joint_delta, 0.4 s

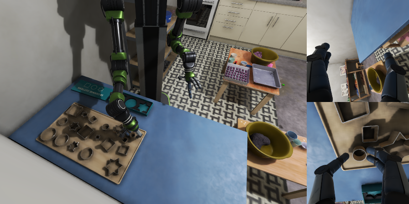R joints -4 27 71 34 -77 122, 664 -121 832, -1 1 -100, -49 -87 0, 41, tips 0 -30 145, 12 28 147, -12 28 147. L joints 9 -35 140 0 -73 -1, 422 274 941, 94 14 -32, -31 -5 -95, 126, tips 0 75 145, 12 -74 147, -12 -74 147. Torso joints 614. Base. Camera 1058 -22 1612, -64 3 -77, 3 100 1

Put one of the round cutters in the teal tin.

R500499496501505497499t500502500i500498500m500498500 B500500500
